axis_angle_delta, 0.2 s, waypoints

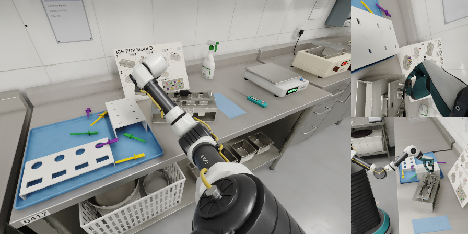R 524 -633 1056, -6 -50 -86, 99 -11 0, 9, tips 14 31 124, 16 64 125, 7 45 62, -10 43 56, -22 42 51. Base. Head -57 38. Camera 53 -77 1470, 41 -66 -63, -84 -54 2

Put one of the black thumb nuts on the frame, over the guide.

position: 0.0 0.0 -0.3; rotation: 0.63 0.77 -0.05 0.3; gripper: 0.0; thumb: 0.3 1.1 -0.3; index: 0.1 -1.1 -0.3; middle: 0.0 0.0 0.1; ring: 0.0 0.0 0.0; little: 0.1 0.0 0.0
base: 0.0 0.0 0.0
